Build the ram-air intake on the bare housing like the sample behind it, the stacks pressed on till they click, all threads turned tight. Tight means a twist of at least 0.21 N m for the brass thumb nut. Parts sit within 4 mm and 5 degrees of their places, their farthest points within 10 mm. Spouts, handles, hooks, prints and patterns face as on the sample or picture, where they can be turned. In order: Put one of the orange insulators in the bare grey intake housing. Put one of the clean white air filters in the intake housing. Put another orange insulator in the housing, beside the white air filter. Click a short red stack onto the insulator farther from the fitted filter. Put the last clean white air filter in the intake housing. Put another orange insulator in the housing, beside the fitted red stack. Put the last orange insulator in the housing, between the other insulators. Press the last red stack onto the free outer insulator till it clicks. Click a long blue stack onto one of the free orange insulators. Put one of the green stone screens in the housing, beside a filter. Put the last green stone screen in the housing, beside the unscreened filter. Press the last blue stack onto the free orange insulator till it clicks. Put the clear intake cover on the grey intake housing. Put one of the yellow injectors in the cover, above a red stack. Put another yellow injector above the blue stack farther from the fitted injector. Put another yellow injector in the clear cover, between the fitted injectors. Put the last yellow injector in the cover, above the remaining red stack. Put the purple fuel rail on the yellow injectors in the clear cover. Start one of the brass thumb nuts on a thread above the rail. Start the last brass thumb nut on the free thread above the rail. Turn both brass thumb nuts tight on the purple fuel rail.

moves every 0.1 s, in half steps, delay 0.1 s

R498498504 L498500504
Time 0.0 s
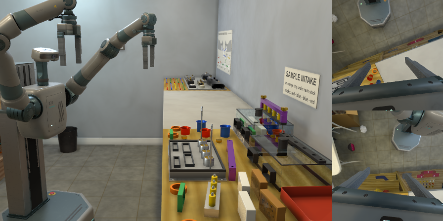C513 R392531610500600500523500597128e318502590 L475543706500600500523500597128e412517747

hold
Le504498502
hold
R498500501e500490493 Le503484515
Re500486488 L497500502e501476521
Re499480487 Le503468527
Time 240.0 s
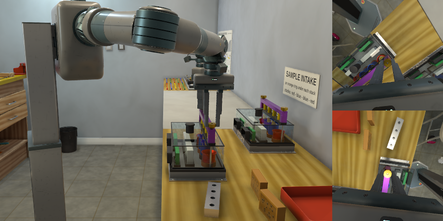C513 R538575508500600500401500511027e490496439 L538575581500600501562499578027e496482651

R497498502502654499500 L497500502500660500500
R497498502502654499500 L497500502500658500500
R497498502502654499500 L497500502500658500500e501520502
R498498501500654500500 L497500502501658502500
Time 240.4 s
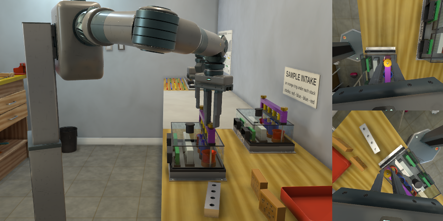C513 R537575508500600500442500581027e490496439 L538575581501600500600499503027e496485653

R498498501500654500500 L497500502501658502500e501514494
R498498501500656500500 L498500501501658502500
R498498501499656498500 L498500501501656502500
R498498501499654498500 L498500501501656502500e500512496
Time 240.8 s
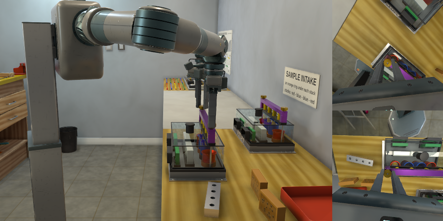C513 R537575509500600500523500597027e490496439 L538575581501600500567500426027e496487653

R498498501499654498500 L498500501500656500500
R498498501499654498500 L498500501500658500500
R498498501500654500500 L498500501500658500500e501512494
R497498499500646500500 L498500501500650500500
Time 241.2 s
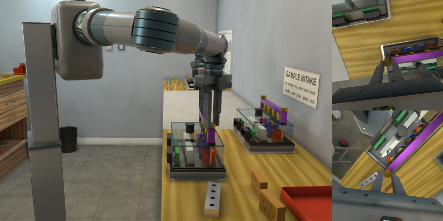C513 R538575509500600500588500547027e490496439 L538575581500600500488500401027e496489654

R497498499500608500500 L498500501500610500500
hold
hold
hold
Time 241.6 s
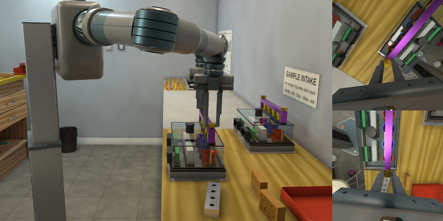C513 R538575509500600500599500485027e490496439 L538575582500600500429500429027e496490654

hold
hold
L498498501
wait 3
R497498499499500498513 L498498501500500500513
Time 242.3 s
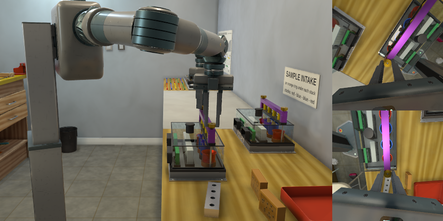C513 R538575509500600500598500481027e490496439 L538575582500600500426500432027e496490654

hold
R497498502500496500500 L496498500500496500500
R497498502500462500500 L496498500500462500500
R497496502500416500500 L496498500500414500500
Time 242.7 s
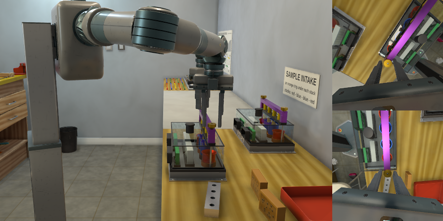C513 R538575508500600500598500481040e490496439 L538575581500600500426500432040e496491654

R497498502500378500500 L497498499499376498500e500498496
R497498502500358500500 L497498499499356498500
R496498500500350500500 L497498499500348500500e501492490
R496498500500348500500 L497498502500346500500
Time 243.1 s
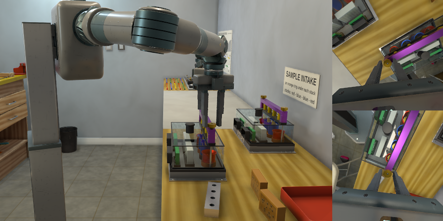C513 R538575509500600500594500534040e490496439 L538575581500600500473500404040e496490654

R497498499499346498500 L497498502500344500500e500490493
R498498501499346498500 L497498502500344500500
R497498502499346498500 L497498502500344500500
R497496502498346501500 L496498500500344500500e501490490
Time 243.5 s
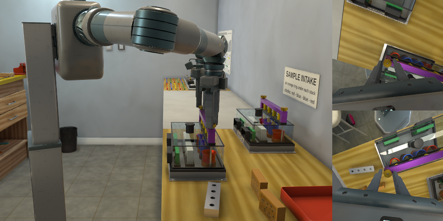C513 R538575508501600500527500596040e490496439 L538575581500600500563500423040e496489654

R497498502498346501500 L497498502502344499500
R498498501498346501500 L498498501502344499500
R497498499500346500500 L498498501500344500500e501488487
R497496499500346500500 L498498501499344498500
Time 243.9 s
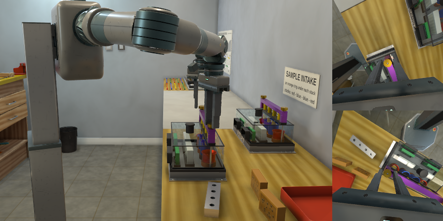C513 R538575509500600500455500589040e490496439 L538575581500600500599500487040e496487653

R497496502500346500500 L497498502499344498500
R497496502499346498500 L496498500500344500500e499486491
R497498502499346498500 L497498502500344500500
R498498501500346500500 L497498502500344500500
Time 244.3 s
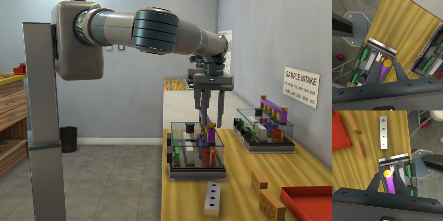C513 R538575509500600500403500525040e490497439 L538575581500600500575500566040e496484652

R497498499500346500500 L496498500500344500500e500486488
R497498499500346500500 L496498500500344500500
R496498500500346500500 L497498499500346500500e499482484
R497498502500346500500 L496496500499348498500
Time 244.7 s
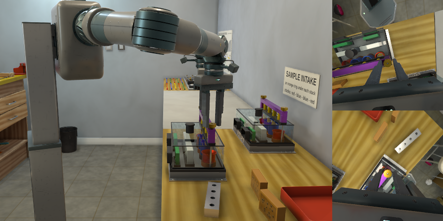C513 R538575508500600500417500444040e490496439 L538575581500600500499500600040e496482651

R497498502500346500500 L497498502499384498500
R497498502500346500500 L497498502500428500500
R497498502500346500500 L497498502500468500500
R497498502500350500500
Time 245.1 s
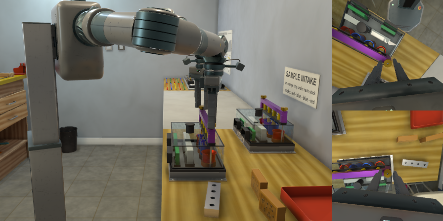C513 R538575509500600500487500401040e490497439 L538575581500600500436500577040e495479650

R498496501500384500500
hold
hold
hold
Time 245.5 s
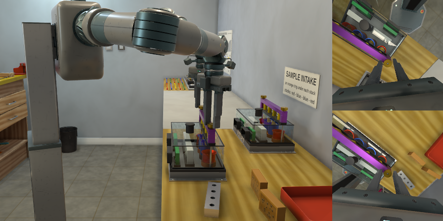C513 R538575509500600500552500415040e490497439 L538575581500600500432500574040e495479650

R497498502502496499500
hold
hold
hold
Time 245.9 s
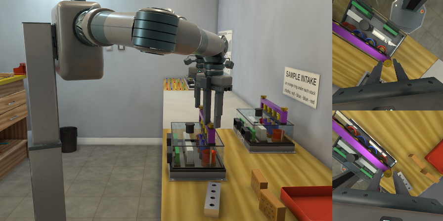C513 R538575509500600500556500417040e490497439 L538575581500600500432500574040e495479650

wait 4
R497496502
hold
hold
hold
R498498501497500499460 L498496501500500500460
R498498501497508499500
R498498501500548500500
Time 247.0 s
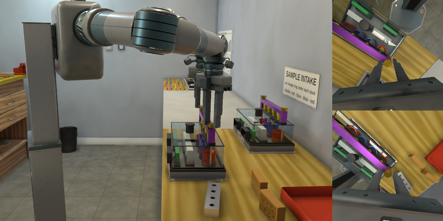C513 R538575509500600500556500417032e490497439 L538575581500600500432500574032e495479650

R497498502500588500500 L498496501
R497498502500596500500
R497498502500582500500
R497498502500566500500
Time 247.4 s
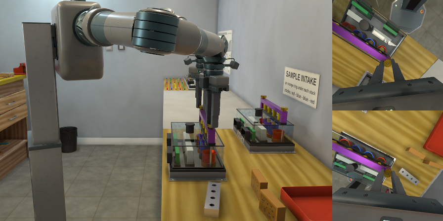C513 R538575509500600500525500403027e490497439 L538575581500600500432500574027e495479650

R497498502500556500500
R497498502500552500500
R497498502500556500500 L498496501500508500500
R497498502500582500500 L498496501500548500500e501506494
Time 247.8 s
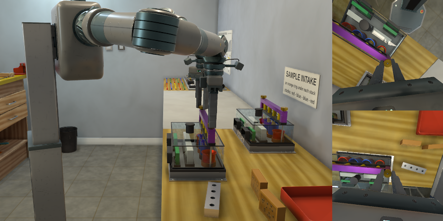C513 R538575509500600500490500400027e490497439 L538575581500600500432500574027e495479650

R497498502500612500500 L498496501499594498500
R497498502500636500500 L498496501500630500500
R497498502500648500500 L498496501500646500500e500522507
R497498502499652498500e504498500 L498496501500652500500
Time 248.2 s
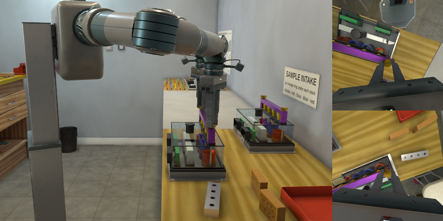C513 R538575508500600500441500419027e490497439 L538575581500600501466499594027e496480651

R497498502499648498500 L498496501498650501500
R497498502499622498500 L498496501498624501500
R497498502500592500500 L498496501498594501500
R497498502500568500500 L498496501500570500500e501512497
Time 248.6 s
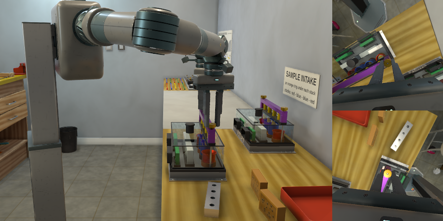C513 R538575508500600500401500486027e490496439 L538575581500600501543499590027e496483652

R497498502500558500500 L498496501500558500500
R497498502500552500500 L498496501500554500500
R497498502500554500500 L498496501500556500500e501506494
R497498502499578498500 L498496501498580501500
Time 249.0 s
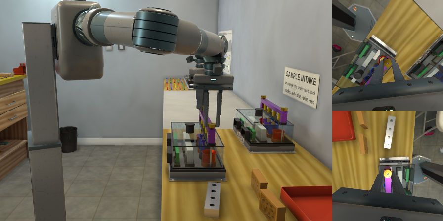C513 R538575508500600500402500521027e490497439 L538575581500600501572499569027e496485652

R497498502499610498500 L498496501498612501500e500510500
R497498502499634498500 L498496501500636500500
R497498502499644498500 L498496501500646500500
R497498502499622498500 L498496501500626500500e501512497
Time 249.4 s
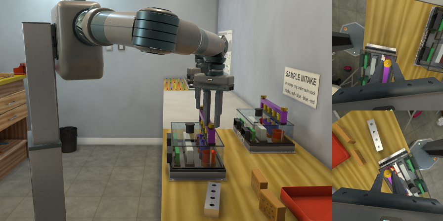C513 R538575508500600500433500574027e490497439 L538575581501600500599499513027e496487653

R497498502499594498500 L498496501500596500500
R497498502499570498500 L498496501500572500500
R497498502499558498500 L498496501500558500500
R497498502499552498500 L498496501500554500500
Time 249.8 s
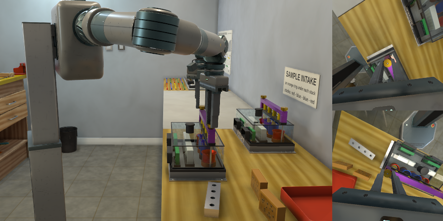C513 R538575509500600500476500597027e490497439 L538575581501600500593499464027e496487654

R497498502499552498500 L498496501501554502500
R497498502499576498500 L498496501501578502500e501504490
R497498502499606498500 L498496501500608500500
R497498502500632500500 L498496501500634500500
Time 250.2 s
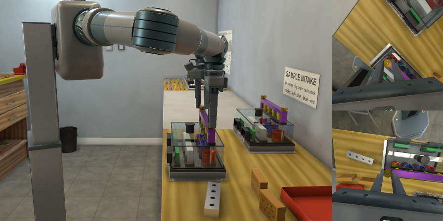C513 R538575509500600500508500600027e490497439 L538575581500600500577500436027e496488654

R497498502500644500500 L498496501500646500500e501512494
R497498502500626500500 L498496501500628500500
R497498502500596500500 L498496501500598500500
R497498502500572500500 L498496501500574500500
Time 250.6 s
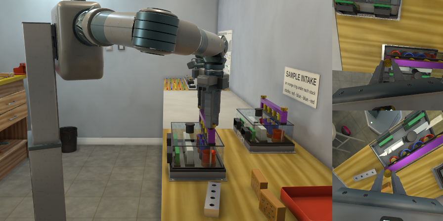C513 R538575509500600500572500570027e490497439 L538575581500600500515500401027e496490654

R497498502499558498500 L498496501500560500500
R497498502499552498500 L498496501500554500500
R497498502500552500500 L498496501500552500500e503502493
R497498502500572500500 L498496501500574500500
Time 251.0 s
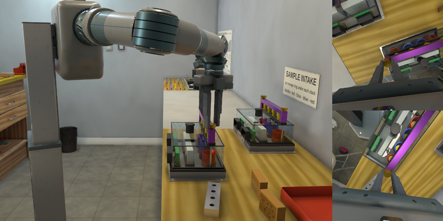C513 R538575509500600500592500539027e490497439 L538575581500600500477500403027e496491654

R497498502500602500500 L498496501500604500500e501502494
R497498502500596500500 L498496501500598500500
R497498502500566500500 L498496501500568500500
hold
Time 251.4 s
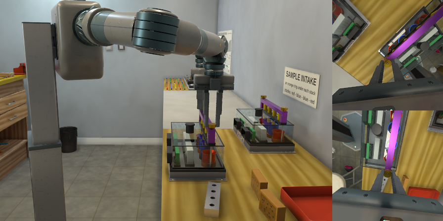C513 R538575509500600500600500494027e490497439 L538575581500600500436500423027e496491654

hold
hold
hold
L497498502
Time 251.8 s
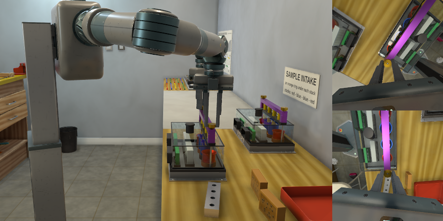C513 R538575509500600500598500481027e490497439 L538575581500600500425500433027e496491654

hold
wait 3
R497498502500500500513 L497498502500500500513
hold
hold
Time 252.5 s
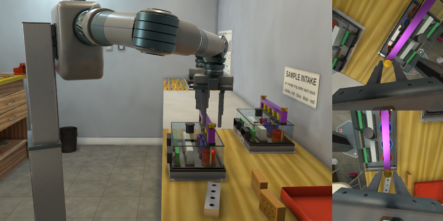C513 R538575509500600500598500480040e490497439 L538575582500600500425500434040e496491654

hold
R497498499499476498500 L497498499500474500500
R497498499499434498500 L497496499500432500500
R498498501500392500500 L497496499500390500500e501500494
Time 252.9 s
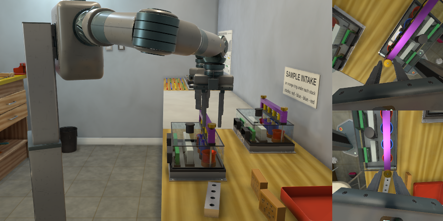C513 R538575509500600500599500487040e490497439 L538575582500600500430500429040e496491654

R498498501500366500500 L497496502499364498500
R497498502500354500500 L497498502499352498500e502492492
R497498502500348500500 L497498502500348500500
R496496500500346500500 L496498500500346500500
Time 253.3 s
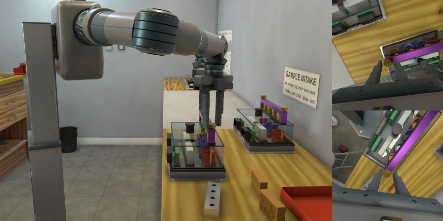C513 R538575509500600500584500555040e490497439 L538575582500600500495500400040e496491654

R497498499500346500500 L497498499500344500500e501494490
R498498501500346500500 L497498499500344500500
R498498501500346500500 L498496501500344500500e501488490
R497498502499346498500 L497498502500344500500
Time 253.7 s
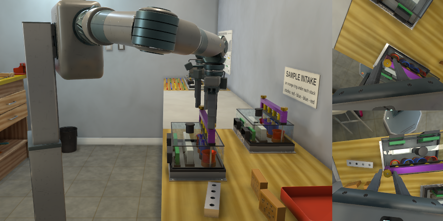C513 R538575509500600500515500599040e490496439 L538575581500600500572500430040e496489654

R497496502499346498500 L497498502500344500500
R497496502497346499500 L497498502500344500500e501488490
R498496501498346501500 L497496502500344500500
R498498501498346501500 L497496502500344500500
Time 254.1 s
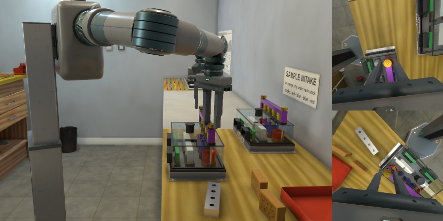C513 R538575509500600500435500576040e490497439 L538575581500600500600500509040e496488653

R497498499500348500500 L497498502500344500500e501488490
R496498500500348500500 L496498500500344500500
R497496502500346500500 L496498500500344500500
R497496502500346500500 L497498502500344500500e501488487
